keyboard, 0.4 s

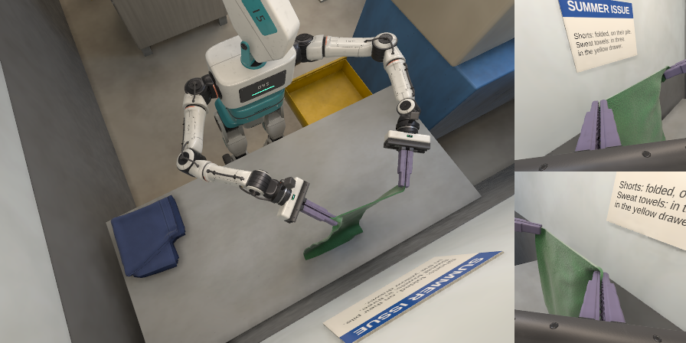R 212 881 150, 87 30 -38, -39 -5 -92, 3. L 443 875 265, -19 8 -98, -98 5 19, 3. Base. Camera 2154, -2 94 33, 100 2 0

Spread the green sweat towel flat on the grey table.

R> a17 f38 w35 k2 q5 j4 x3 L> a16 f37 w36 i2 e6 l4 x3
